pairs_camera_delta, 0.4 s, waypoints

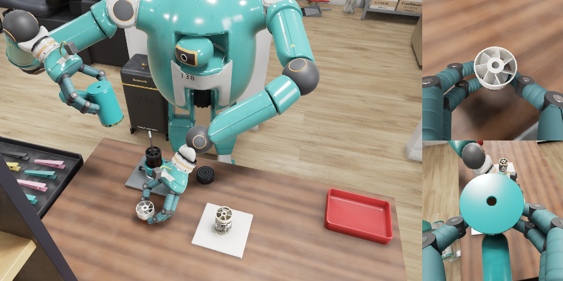R -269 -100 809, 70 68 23, -39 63 -68, 49, tips 0 -34 145, 12 34 147, -12 31 146. L -162 187 872, -57 81 13, -63 -54 56, 33, tips 0 27 145, 12 -26 147, -12 -20 146. Base. Camera 763, 1 -73 -69

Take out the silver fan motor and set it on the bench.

R: position x=+0 y=+0 z=+0 rotation rx=+0.0 ry=-0.1 rz=+0.1 grip=-14 thumb thumb_x=+0 thumb_y=+24 thumb_z=-8 index index_x=+0 index_y=-21 index_z=-5 middle middle_x=+0 middle_y=-19 middle_z=-5 | L: position x=+0 y=+0 z=+0 grip=+16 thumb thumb_x=+0 thumb_y=+9 thumb_z=+0 index index_x=+0 index_y=-9 index_z=+0 middle middle_x=+0 middle_y=-14 middle_z=+0 | base forward=+0 left=+0 turn_left=+0.0
